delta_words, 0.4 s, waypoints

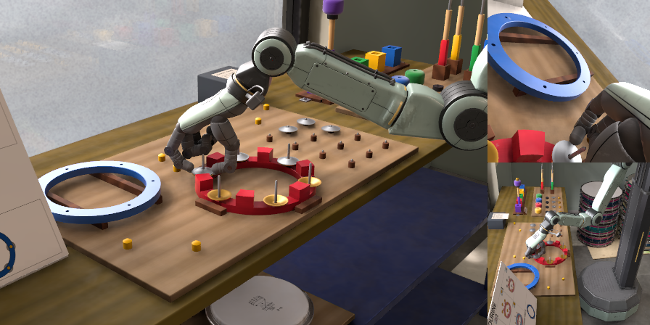R -69 510 1129, 0 100 0, -97 0 22, 19, tips 23 30 129, 23 82 131, 8 53 78, -14 51 70. Camera 1320, 0 40 92, 100 -1 0

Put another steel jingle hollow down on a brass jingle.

R right 2 up 6 away 1 open 5t500496500i500504500m500500501r500500500
